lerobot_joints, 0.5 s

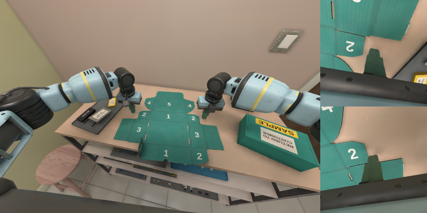R joints 113 31 -95 79 89 -83 49, 584 -191 40, 0 -1 -100, -1 -100 1, 0. L joints 108 33 -87 80 84 -87 47, 587 202 42, 1 0 -100, 1 100 0, 0. Torso joints 419. Base. Head 6 44. Camera 188 8 480, 71 7 -70, 10 -99 0
{"right_j1.pos": 112.8, "right_j2.pos": 31.1, "right_j3.pos": -95.4, "right_j4.pos": 79.3, "right_j5.pos": 88.9, "right_j6.pos": -83.3, "right_j7.pos": 49.1, "right_grip.pos": 0, "left_j1.pos": 107.9, "left_j2.pos": 32.8, "left_j3.pos": -87.2, "left_j4.pos": 79.8, "left_j5.pos": 83.7, "left_j6.pos": -87.0, "left_j7.pos": 46.6, "left_grip.pos": 0, "t1.pos": 419.3, "forward.pos": 0.0, "left.pos": 0.0, "turn_left.pos": 0.0, "pan.pos": 5.8, "tilt.pos": 44.3}

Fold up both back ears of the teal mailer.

{"right_j1.pos": 110.6, "right_j2.pos": 30.2, "right_j3.pos": -97.5, "right_j4.pos": 76.9, "right_j5.pos": 88.1, "right_j6.pos": -79.8, "right_j7.pos": 47.3, "right_grip.pos": 0, "left_j1.pos": 105.0, "left_j2.pos": 31.2, "left_j3.pos": -88.0, "left_j4.pos": 77.4, "left_j5.pos": 81.7, "left_j6.pos": -84.2, "left_j7.pos": 46.0, "left_grip.pos": 0, "t1.pos": 419.5, "forward.pos": 0.0, "left.pos": 0.1, "turn_left.pos": 0.0, "pan.pos": 5.8, "tilt.pos": 44.2}
